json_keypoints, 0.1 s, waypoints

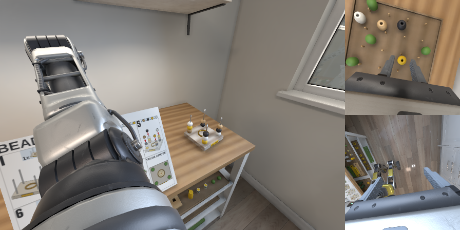R 305 -352 446, 0 0 -100, 0 -100 0, 110. L -115 710 63, -41 0 -91, 0 100 0, 42. Base. Head 62 30. Camera 83 80 466, 41 77 -50, 88 -47 0
{"right": {"points": [304.8, -351.5, 566.0, 304.8, -286.6, 445.9, 304.7, -416.6, 446.1]}, "left": {"points": [-65.9, 710.4, 172.7, -114.6, 741.3, 63.0, -114.8, 679.7, 63.1]}, "base": [0.0, 0.0, 0.000], "head": [1.080, 0.518]}

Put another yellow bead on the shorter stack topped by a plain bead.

{"right": {"points": [304.6, -352.2, 565.9, 304.6, -287.4, 445.9, 304.6, -417.4, 446.0]}, "left": {"points": [-65.9, 710.3, 166.7, -114.5, 741.3, 57.0, -114.8, 679.7, 57.1]}, "base": [0.2, 0.0, 0.000], "head": [1.078, 0.519]}
